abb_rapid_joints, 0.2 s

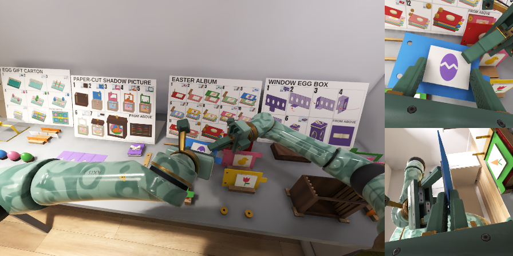R joints 35 59 -30 98 -60 84 -27, 450 -211 166, -4 99 -12, 13 -11 -98, 6. L joints 91 3 -91 115 54 -89 -78, 441 -162 173, 60 -55 -58, -67 -74 1, 65. Torso joints 261. Base. Head -22 39. Camera 178 -33 507, 72 -29 -63, -38 -93 0
T_ROB_R: MoveAbsJ [35.2,59.1,-29.6,98.5,-60.2,84.0,-26.8], vmax, fine, tool0;
T_ROB_R: g_MoveTo 5.9;
T_ROB_L: MoveAbsJ [91.1,3.3,-91.2,115.3,54.3,-89.2,-77.7], vmax, fine, tool0;
T_ROB_L: g_MoveTo 64.8;
Set_torso [261.4];
Set_base [0.0,0.0,0.0];
Set_head [-22.2,39.0];

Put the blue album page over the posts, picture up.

T_ROB_R: MoveAbsJ [35.1,59.1,-29.6,98.5,-60.2,84.0,-26.8], vmax, fine, tool0;
T_ROB_R: g_MoveTo 23.9;
T_ROB_L: MoveAbsJ [91.1,3.3,-91.1,115.3,54.2,-89.3,-77.6], vmax, fine, tool0;
T_ROB_L: g_MoveTo 54.8;
